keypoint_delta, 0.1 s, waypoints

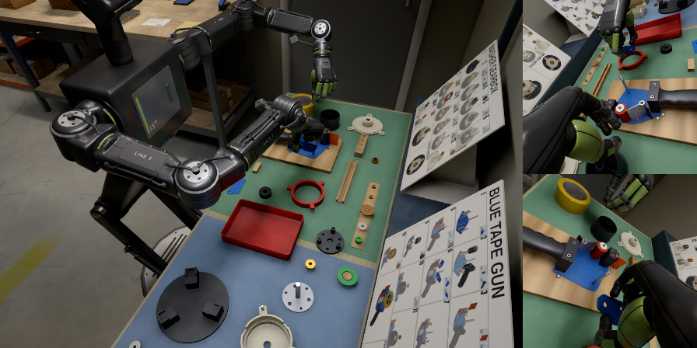R 83 687 809, 1 100 -1, 62 0 79, 16, tips 18 25 107, 18 67 108, 6 45 65, -10 41 58, -22 41 53. L 143 666 1040, -20 97 -13, -23 8 97, 7, tips 14 -36 124, 24 -58 125, 6 -57 125, -10 -40 66, -21 -39 59. Base. Camera 799, -5 70 71, 100 7 0

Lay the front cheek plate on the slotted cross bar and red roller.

R500500500509500512491500488t500504498i501495498m500500500r500499501l500500500 L499500500503500496501500505t500500500i500500500m500500500l500500500 B500546500
